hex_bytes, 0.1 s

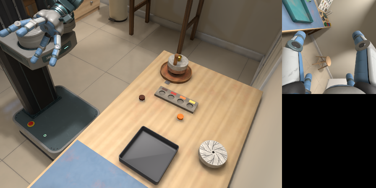R -356 463 618, -44 29 -85, -88 -35 33, 160, tips 0 -93 158, 93 0 158, 0 93 158, -93 0 158. Base. Camera 791, 4 74 67, 100 -5 0

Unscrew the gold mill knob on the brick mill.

800800800800800800000800800800800800800800800800800800800858800806
